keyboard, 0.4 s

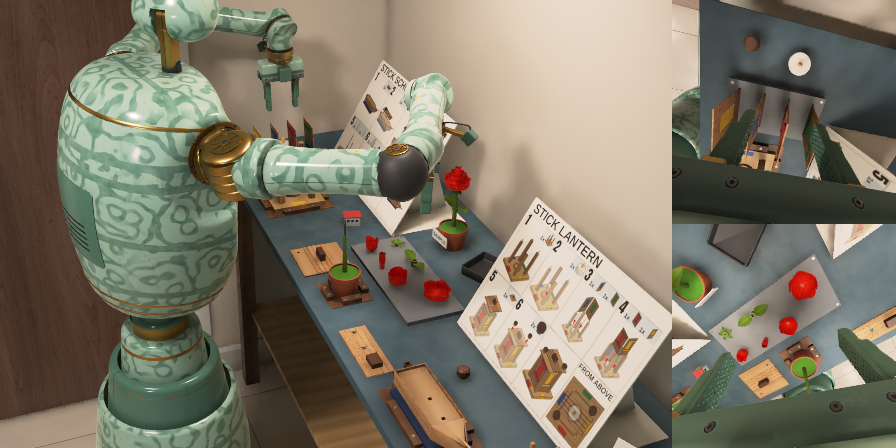R 178 908 1643, 0 100 0, -1 0 -100, 110. L -138 986 2261, 1 100 0, 94 -1 35, 60. Base. Camera 1143, 0 51 86, 100 0 0

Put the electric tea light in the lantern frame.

L> a3 f55 w43 q1
